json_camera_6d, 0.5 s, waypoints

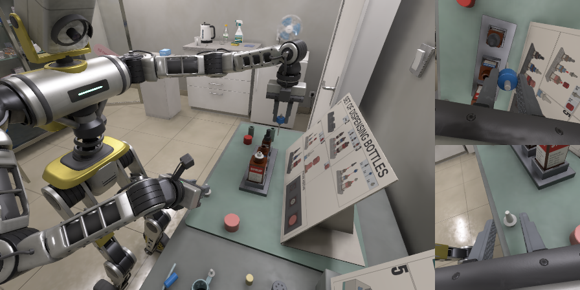R -52 117 615, 42 7 91, 86 29 -42, 36. L 212 -89 722, 1 82 57, 95 18 -27, 27. Camera 525, 0 -83 -56
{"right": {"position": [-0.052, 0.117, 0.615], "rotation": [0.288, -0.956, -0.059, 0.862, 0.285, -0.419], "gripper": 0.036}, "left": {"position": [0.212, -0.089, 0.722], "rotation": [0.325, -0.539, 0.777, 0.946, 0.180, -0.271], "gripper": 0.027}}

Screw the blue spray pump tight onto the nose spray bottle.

{"right": {"position": [-0.052, 0.117, 0.615], "rotation": [0.288, -0.956, -0.058, 0.862, 0.285, -0.419], "gripper": 0.036}, "left": {"position": [0.159, -0.059, 0.695], "rotation": [-0.156, -0.558, 0.815, 0.988, -0.086, 0.130], "gripper": 0.016}}
